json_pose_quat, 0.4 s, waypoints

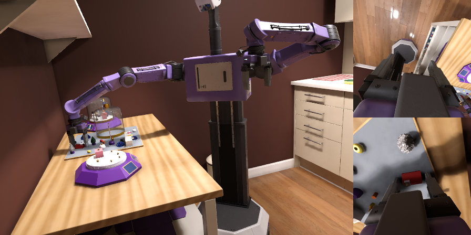R 471 -687 25, 0 0 -100, 35 -94 0, 68. L 361 250 303, 0 0 -100, 71 -71 0, 94. Base. Camera 1424 390 459, -87 -42 -24, -41 91 -10
{"right": {"position": [0.471, -0.687, 0.025], "rotation": [0.001, 0.984, 0.177, 0.001], "gripper": 0.068}, "left": {"position": [0.361, 0.250, 0.303], "rotation": [0.000, -0.924, -0.383, 0.000], "gripper": 0.094}, "base": [0.000, 0.000, 0.000]}

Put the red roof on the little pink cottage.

{"right": {"position": [0.471, -0.687, 0.024], "gripper": 0.037}}
